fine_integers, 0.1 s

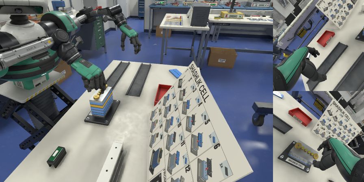R 425 -58 142, 0 -1 -100, 99 13 0, 24, tips 15 20 124, 15 74 126, 6 43 74, -10 40 66, -22 39 60. L 414 323 183, 1 -1 -100, -98 20 -1, 77, tips 15 -1 124, 24 -93 126, 6 -93 125, -10 -40 66, -21 -39 60. Base. Camera 777 -516 496, -30 78 -54, 93 36 0
42450,-5756,14209,20676,23605,-61,2399,1472,1966,12410,1512,7431,12558,584,4297,7376,-1000,4044,6578,-2155,3861,5992,41387,32261,18308,19823,-24365,175,7678,1520,-99,12423,2378,-9296,12559,584,-9259,12531,-980,-3981,6632,-2150,-3928,5986,0,0,0

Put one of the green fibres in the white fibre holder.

42548,-4741,13975,20659,23624,-4,2399,1472,1960,12411,1500,7445,12480,574,4309,7400,-982,4011,6514,-2129,3859,6003,41383,32246,18323,19818,-24363,187,7709,1528,-87,12421,2382,-9301,12557,583,-9240,12530,-983,-3972,6627,-2130,-3928,5994,-2,1,-2
